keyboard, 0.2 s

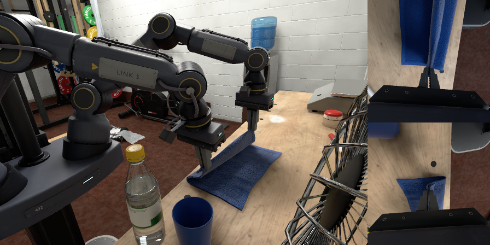R 33 307 460, 13 98 16, -76 0 65, 3. L 212 308 662, -1 100 0, -75 -1 66, 4. Camera 1271, -3 38 92, 100 7 0

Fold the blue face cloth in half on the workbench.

R> d21 f19 s19 x2 L> d21 f18 s18 x4
